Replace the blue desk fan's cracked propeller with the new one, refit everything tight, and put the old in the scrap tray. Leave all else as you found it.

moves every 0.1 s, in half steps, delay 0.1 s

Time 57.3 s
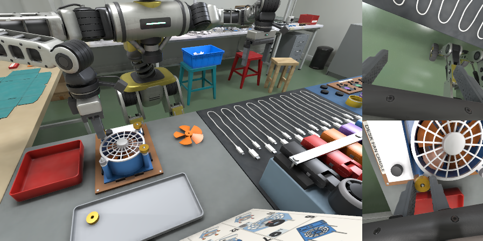C537 R442583347500600500559500419024e372520362 L580564441500600500412500453110e582530510

R501500502502382499500
R501500502502382499500
R501500502500384500500e500496500
R499500503500384500500
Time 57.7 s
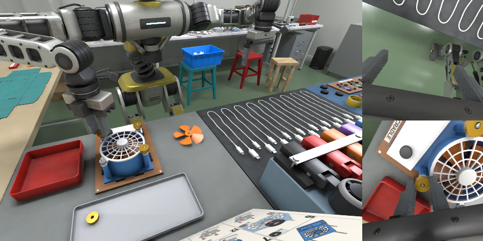C537 R442583347500600500600500491024e372520362 L580564441500600500412500453110e582530511

R499500503501384502500
R499500503501382502500
R499500503503382501500
R499500503503384501500e500494500
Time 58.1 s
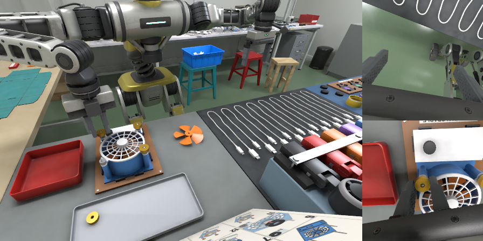C537 R442583347500600499579500562024e372520362 L580564441500600500412500453110e582530511

R499500503502384499500
R498500501502382499500
R498500501502382499500
R498500501501384502500
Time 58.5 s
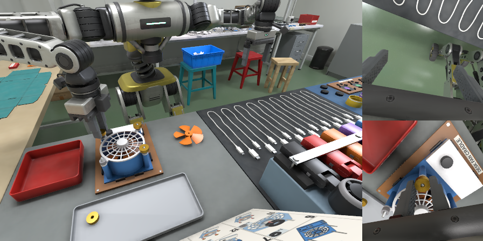C537 R442583347500600500504500600024e372520362 L580564441500600500412500453110e582530510

R498500501501384502500e502494499
R498500501503382501500
R500500500503382501500
R500500500503384501500
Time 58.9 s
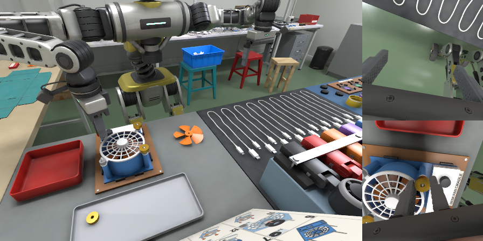C537 R442583347500600499427501568024e372519362 L580565441500600500412500453110e582530510

R500500500501384502500
R500500500500384500500e500498500
R500500500500382500500
R500500500501382502500
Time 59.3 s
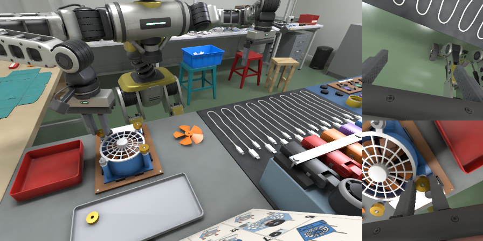C537 R442583347500600500401500490024e372520362 L580564441500600500412500453110e582530510

R500500500503390501500
R500500500500432500500e498496501
R500500500500474500500
hold
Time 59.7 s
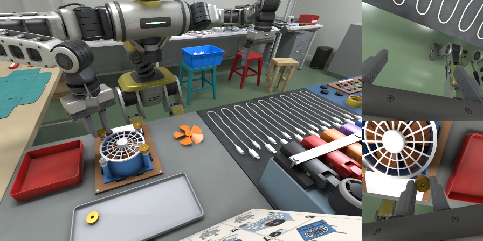C537 R442583347500600500432500426024e372520362 L580564441500600500412500453110e582529511

hold
R500500500500512500515
R500500500500530500507
R500500500500564500500
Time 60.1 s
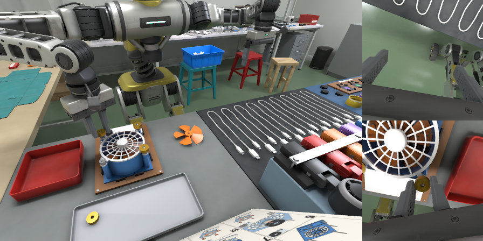C537 R442583347500600500430500429039e372519362 L580564441500600500412500453110e582529511

R500500500500598500500
R500500500500614500500
R500500500498616501500e498496501
R500500500498616501500
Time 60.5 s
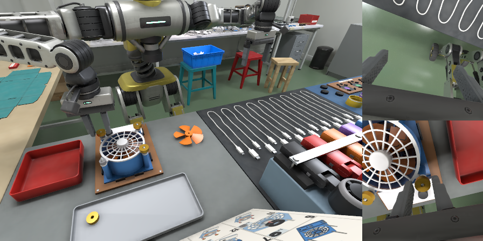C537 R442583347500600500402500481031e372520362 L580564441500600500412500453110e582529511

R500500500500616500500
R500500500500618500500
R500500500500618500500e498498501
R501500502500616500500
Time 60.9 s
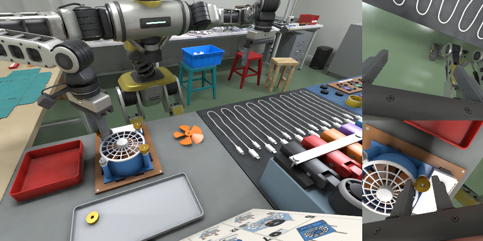C537 R442583347500600500422500562031e372520362 L580564441500600500412500453110e582530511

R500500500498616501500
R500500500498616501500e498498501
R500500500500616500500
R500500500500618500500
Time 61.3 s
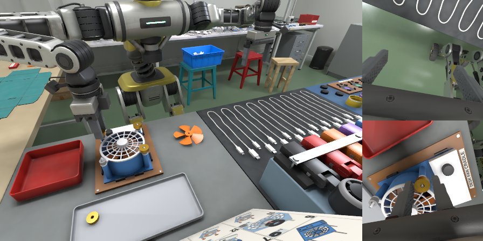C537 R442583347500600500496500600031e372520362 L580565441500600500412500453110e582530511

R500500500500618500500e498498501
R500500500498616501500
R500500500498616501500
R500500500498616501500
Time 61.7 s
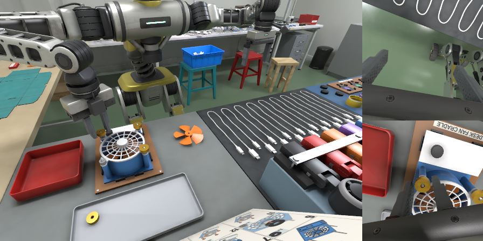C537 R442583347500600500580500560031e372520362 L580564441500600500412500453110e582529511

R500500500500618500500e498498501
R500500500500618500500
R500500500500616500500
R500500500500616500500e503496501
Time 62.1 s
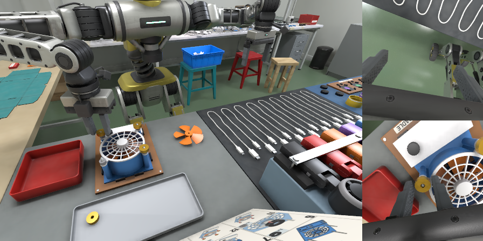C537 R442583347500600500599500488031e372520362 L580564441500600500412500453110e582529511

R500500500498616501500
R500498500498616501500
R500500500500610500500
R500502500500570500500
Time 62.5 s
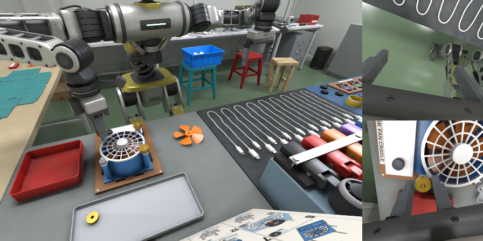C537 R442583347500600499557500418031e372519362 L580564441500600500412500453110e582531510

R500500500500526500500
hold
hold
R500500500500488500469
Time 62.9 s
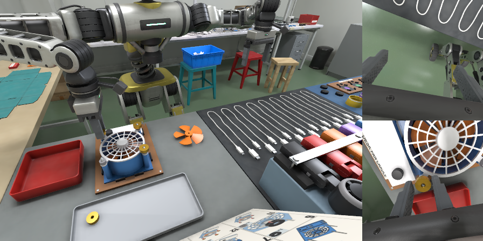C537 R442583347500600500528500404031e372520362 L580564441500600500412500453110e582531510

R500500500500470500500
R500500500500436500500
R501500502502402499500e502494499
R501500502503386501500
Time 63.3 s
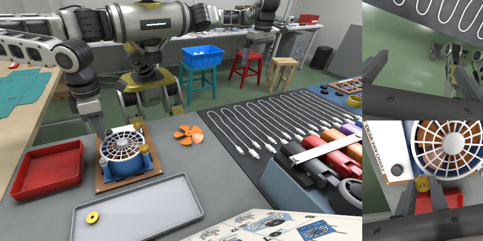C537 R442583347500600499550499414022e372520362 L580564441500600500412500453110e582531510

R501500502500384500500
R501500502500384500500
R501500502502382499500
R501500502502382499500e498498501
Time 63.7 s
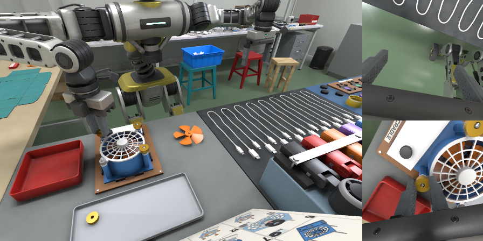C537 R442583347500600500598500480022e372520362 L580565441500600500412500453110e582530510

R501500502500384500500
R501500502500384500500
R501500502502382499500
R499500503503382501500e502494499
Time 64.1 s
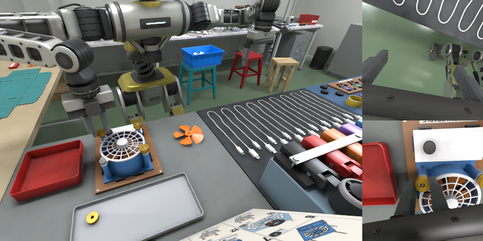C537 R442583347500600499579500561022e372520362 L580564441500600500412500453110e582530511

R498500501501384502500
R500500500502384499500
R500500500502382499500
R500500500500382500500
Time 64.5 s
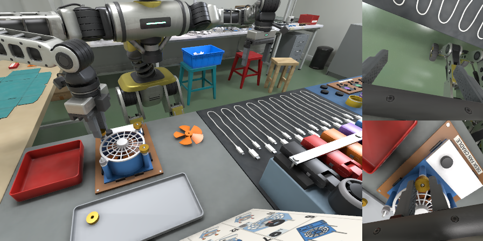C537 R442583347500600500505500600022e372519362 L580564441500600500412500453110e582530511

R500500500500384500500e498498501
R500500500502384499500
R500500500503382501500
R500500500500382500500e500496500
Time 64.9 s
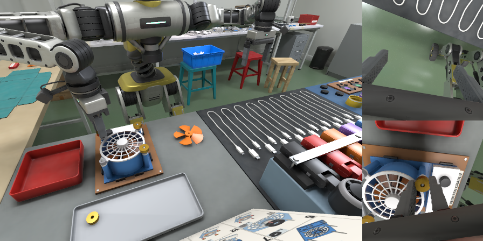C537 R442583347500600500427500569022e372520362 L580564441500600500412500453110e582530511

R500500500500384500500
R500500500501384502500
R500500500500382500500
R500500500500382500500
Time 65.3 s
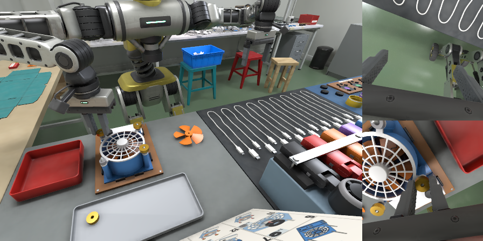C537 R442583347500600500401500489022e372519362 L580564441500600500412500453110e582529511

R498500501500392500500e501498502
R500494500501432502500
R500490500501474502500
R500492500
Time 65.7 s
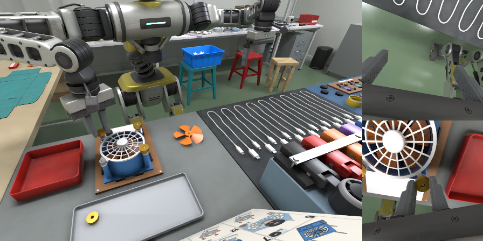C537 R442583347500600500432500426022e372519362 L580565441500600500412500453110e582530511

hold
hold
R502482495500544500500
R505468487500588500500
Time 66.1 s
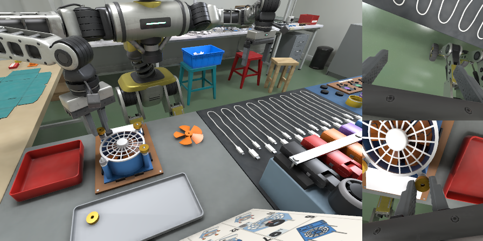C537 R442582347499600500434500425022e372519362 L580564441500600500412500453110e582530510

R517468464500606500500e522482486
R527478439500606500500
R535488418498606501500
R539498412498606501500
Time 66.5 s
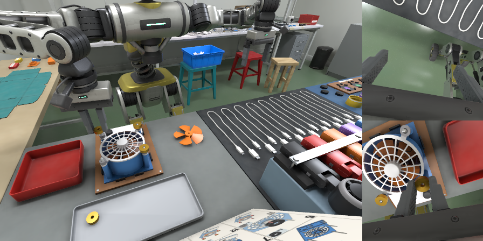C537 R446575337500600501400500496022e379515357 L580564441500600500412500453110e582531510

R540506409497606499500
R540512409497606499500e562494468
R537524411497606499500e565500469
R536536416498606501500e570508471
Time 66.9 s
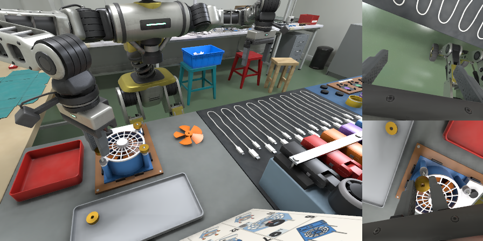C537 R455577318500600501426499568022e393515350 L580564441500600500412500453110e582530510

R532554424498606501500e566516477
R527568437498606501500
R518576457497606499500
R510580474497600499500
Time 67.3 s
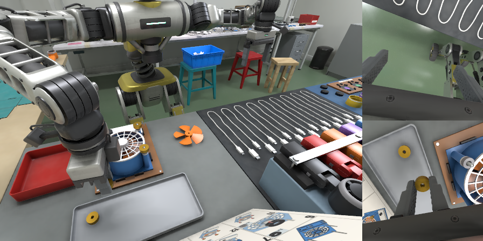C537 R461589303500600501496499600022e406520345 L580564441500600500412500453110e582530510

R503568488498574501500
R499550498498544501500
R500532500498520501500
R498520501
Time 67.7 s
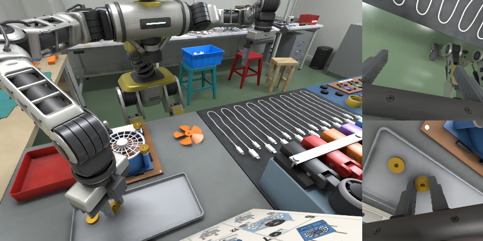C537 R462600301500600500541500591022e409524345 L580564441500600500412500453110e582530510

R500508500
hold
hold
R500502500500500500515
R500502500500500500514
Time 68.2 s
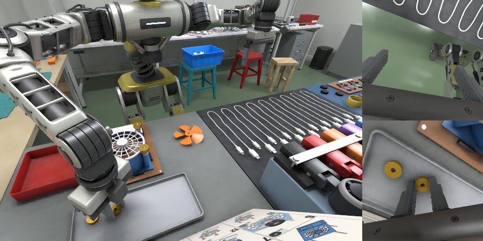C537 R462603301500600500543500590022e409525345 L580564441500600500412500453110e582530510

hold
hold
R501484502500506500500
R501458502500514500500
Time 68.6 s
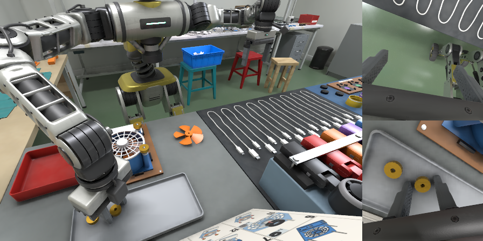C537 R462603301500600500543500590036e409526345 L580564441500600500412500453110e582530510

R501430513500534500500
R502410534500564500500
R505410564500584500500e460444514
R506428592500590500500
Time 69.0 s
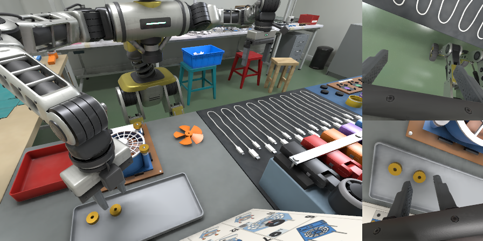C537 R462590304500600500565500576036e405519346 L580564441500600500412500453110e582530510

R507452609501590502500
R509470617501590502500
R510484620500590500500
R509492623502590499500
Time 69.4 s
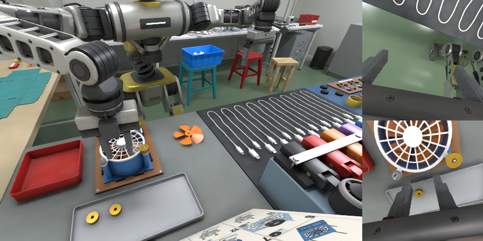C537 R464578326500600499598500520036e397511349 L580564441500600500412500453110e582530510

R510502619502590499500e500484504
R509510608502592499500e507484501
R507522583503592501500
R505536544503590501500
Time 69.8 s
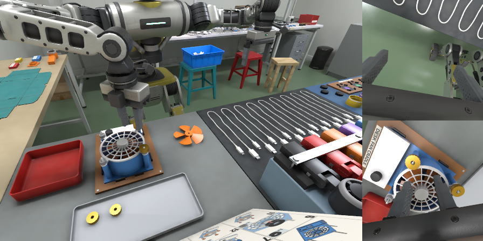C537 R466578350500600499589499455036e395507350 L580564441500600500412500453110e582530510

R503536516500570500500
R500520504500536500500
hold
hold
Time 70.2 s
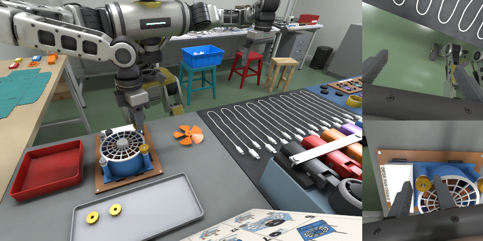C537 R466584356500600499557500418036e398509349 L580564441500600500412500453110e582530510

hold
R501500497500488500464
R499500498500470500500
R498500501500434500500e498498501
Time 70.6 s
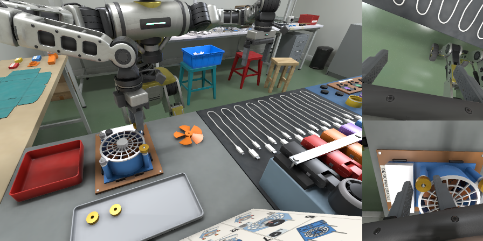C537 R467584356500600500560500420023e398509349 L580564441500600500412500453110e582530510

R499500503502402499500
R499500503501386502500
R499500503501384502500e502500499
R499500503503382501500
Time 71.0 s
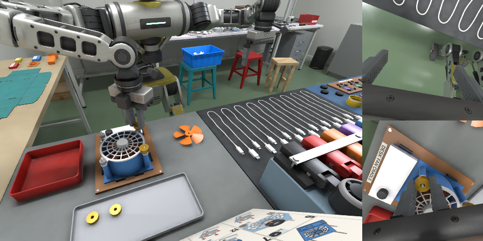C537 R467584356500600500595500470022e397510349 L580564441500600500412500453110e582530510

R499500503503382501500
R499500503503382501500
R499500503500384500500e500500500
R498500501500384500500
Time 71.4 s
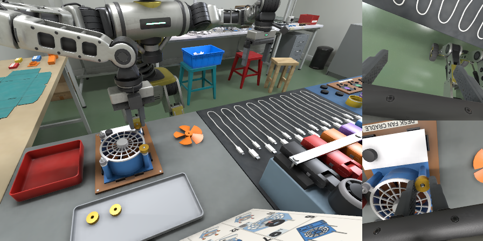C537 R467584356500600500585500553022e397511349 L580564441500600500412500453110e582530510

R498500501503382501500
R498500501503382501500e500502500
R498500501501384502500
R498500501500384500500
